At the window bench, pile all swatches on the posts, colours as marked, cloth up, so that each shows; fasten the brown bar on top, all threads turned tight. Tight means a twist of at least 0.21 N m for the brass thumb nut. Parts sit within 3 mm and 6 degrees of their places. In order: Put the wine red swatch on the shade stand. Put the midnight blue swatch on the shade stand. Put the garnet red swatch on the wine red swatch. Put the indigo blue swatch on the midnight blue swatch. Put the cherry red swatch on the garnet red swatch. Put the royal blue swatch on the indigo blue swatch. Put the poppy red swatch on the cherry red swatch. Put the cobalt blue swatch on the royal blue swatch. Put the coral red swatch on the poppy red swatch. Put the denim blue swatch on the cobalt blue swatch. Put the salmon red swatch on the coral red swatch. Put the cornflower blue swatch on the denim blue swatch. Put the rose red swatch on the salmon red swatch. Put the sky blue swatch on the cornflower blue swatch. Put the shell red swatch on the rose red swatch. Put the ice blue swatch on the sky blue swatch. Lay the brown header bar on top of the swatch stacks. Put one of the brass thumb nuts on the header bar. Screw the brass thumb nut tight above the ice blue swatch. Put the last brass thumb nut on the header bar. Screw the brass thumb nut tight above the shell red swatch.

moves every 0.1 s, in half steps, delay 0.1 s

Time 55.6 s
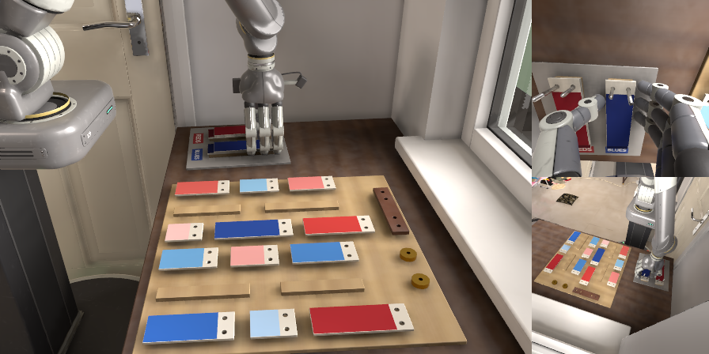C530 R496627512500600499508499400052t500461676i530536678m500536678r470537678e443483474

R502416492
R509420469
R523454431
R532486404501502503500e495498457
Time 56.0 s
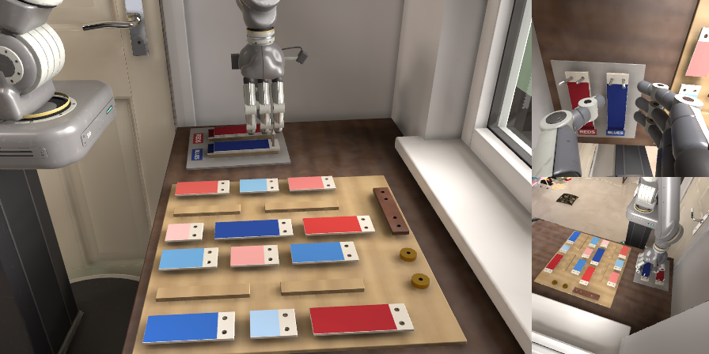C530 R497613511501600499508499400052t500461676i530536678m500537678r470537678e433477472

R533500394
R531502393
R532502395
R534504396
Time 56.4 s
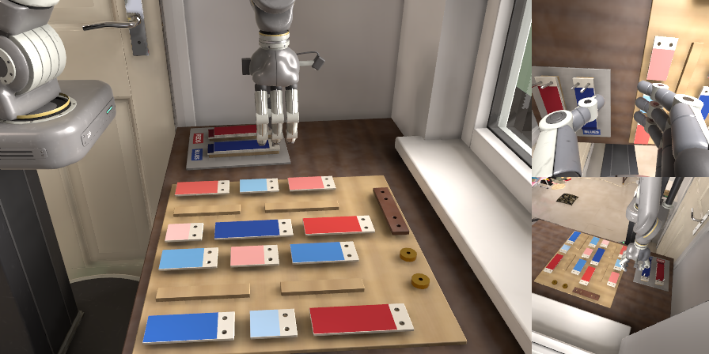C530 R504610487499600500507500400052t500461676i530536678m500537678r470537678e432477463

R532504395498502499500
R532504395e512514457
R532502395e513518455
R532504395e514520458
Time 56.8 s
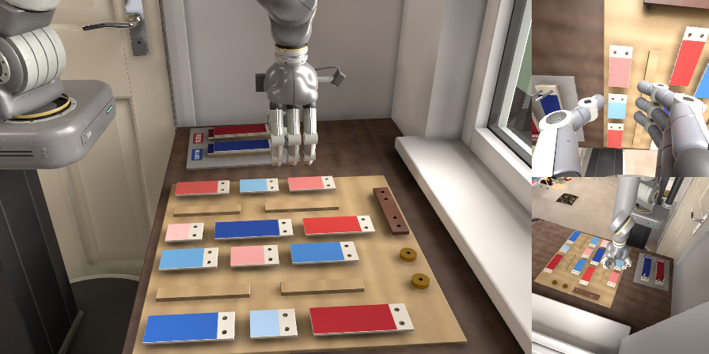C530 R511610464500600500506500400052t500461676i530536678m500537678r470537678e435480454

R534502396e516522459
R534502396498502499500e518524460
R532504395e519526458
R532504395
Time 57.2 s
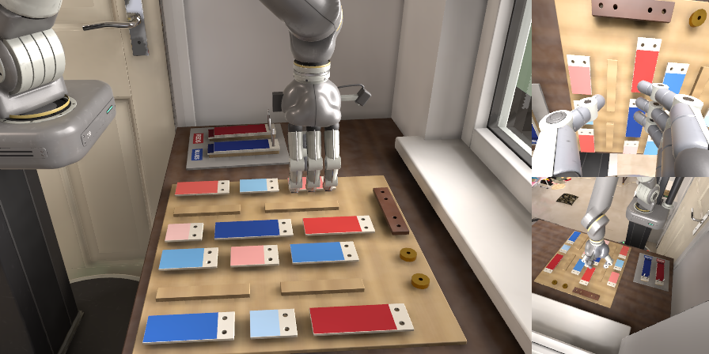C530 R517611444500600500506500400052t500461676i530536678m500537678r470537678e438485444

R532502395
R532502395
R533504398498502499500
R534504396
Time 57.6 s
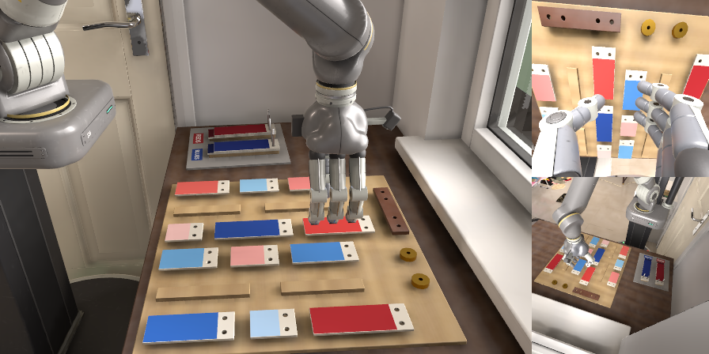C530 R525612417500600499505499400052t500461676i530536678m500537678r470537678e442492435

R532504395e521550453
R532502395
R532502395500502500500
R532512400
